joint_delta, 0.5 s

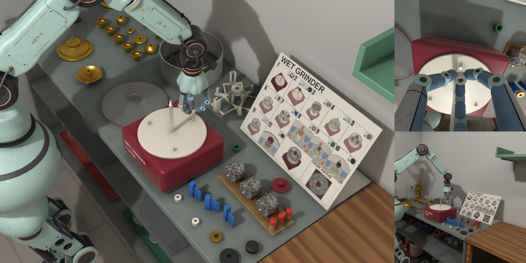R joints 22 37 96 3 43 86, 487 -202 176, 0 0 -100, -34 -94 0, 16, tips 0 -15 146, 14 8 146, -14 8 146. Torso joints 312. Base. Camera -229 -1202 1365, 41 55 -73, 81 -59 0

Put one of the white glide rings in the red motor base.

R499524503502473498485t500512494i484491491m514490492
